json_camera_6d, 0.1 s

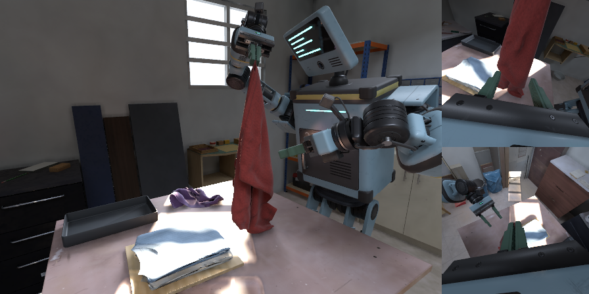R 97 -247 646, -9 81 -58, -96 -22 -17, 3. L 182 11 583, -61 26 75, 73 -17 66, 60. Base. Camera 1330, -2 -98 -22
{"right": {"position": [0.097, -0.247, 0.646], "rotation": [0.262, -0.542, -0.798, -0.961, -0.221, -0.166], "gripper": 0.003}, "left": {"position": [0.182, 0.011, 0.583], "rotation": [-0.297, -0.951, 0.088, 0.733, -0.167, 0.659], "gripper": 0.060}, "base": [0.000, 0.000, 0.000]}

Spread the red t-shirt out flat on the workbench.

{"right": {"position": [0.097, -0.248, 0.647], "rotation": [0.401, -0.496, -0.771, -0.914, -0.277, -0.297], "gripper": 0.005}, "left": {"position": [0.182, 0.011, 0.583], "rotation": [-0.296, -0.951, 0.089, 0.733, -0.167, 0.660], "gripper": 0.060}, "base": [0.000, 0.000, 0.000]}
